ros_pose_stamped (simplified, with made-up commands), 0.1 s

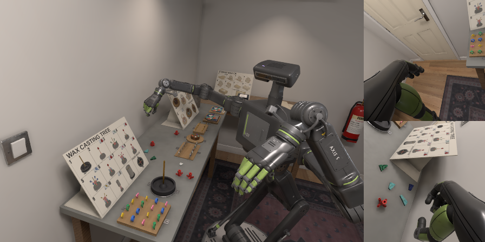R 495 -509 196, 17 -18 -97, 74 67 1, 18, tips 17 24 106, 17 70 108, 6 43 74, -10 40 66, -22 39 59. L 427 389 360, 1 0 -100, -100 -1 -1, 96, tips 15 12 123, 21 -106 124, 4 -106 125, -13 -107 122, -28 -104 102. Base. Camera 808 759 736, -36 -84 -40, -93 36 7
right_pose: {position: {x: 0.4950, y: -0.5094, z: 0.1961}, orientation: {x: 0.402, y: 0.907, z: -0.046, w: 0.115}}
right_gripper: {position: 0.0176}
right_thumb: {thumb_x: 0.0172, thumb_y: 0.0239, thumb_z: 0.1062}
right_index: {index_x: 0.0172, index_y: 0.0697, index_z: 0.1076}
right_middle: {middle_x: 0.0064, middle_y: 0.0433, middle_z: 0.0743}
right_ring: {ring_x: -0.0098, ring_y: 0.0404, ring_z: 0.0659}
right_little: {little_x: -0.0216, little_y: 0.0395, little_z: 0.0592}
left_pose: {position: {x: 0.4273, y: 0.3894, z: 0.3601}, orientation: {x: -0.709, y: 0.705, z: -0.003, w: 0.004}}
left_gripper: {position: 0.0960}
left_thumb: {thumb_x: 0.0150, thumb_y: 0.0120, thumb_z: 0.1231}
left_index: {index_x: 0.0211, index_y: -0.1057, index_z: 0.1242}
left_middle: {middle_x: 0.0040, middle_y: -0.1062, middle_z: 0.1253}
left_ring: {ring_x: -0.0125, ring_y: -0.1069, ring_z: 0.1215}
left_little: {little_x: -0.0281, little_y: -0.1044, little_z: 0.1022}
base: {forward: 0.0000, left: 0.0000, turn_left: 0.000}

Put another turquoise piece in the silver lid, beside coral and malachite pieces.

right_pose: {position: {x: 0.4948, y: -0.5098, z: 0.1961}, orientation: {x: 0.402, y: 0.907, z: -0.046, w: 0.117}}
right_gripper: {position: 0.0174}
right_thumb: {thumb_x: 0.0171, thumb_y: 0.0238, thumb_z: 0.1062}
right_index: {index_x: 0.0172, index_y: 0.0692, index_z: 0.1076}
right_middle: {middle_x: 0.0065, middle_y: 0.0433, middle_z: 0.0745}
right_ring: {ring_x: -0.0099, ring_y: 0.0404, ring_z: 0.0660}
right_little: {little_x: -0.0209, little_y: 0.0396, little_z: 0.0587}
left_pose: {position: {x: 0.4272, y: 0.3891, z: 0.3602}, orientation: {x: -0.709, y: 0.705, z: -0.003, w: 0.005}}
base: {forward: 0.0000, left: 0.0003, turn_left: 0.058}
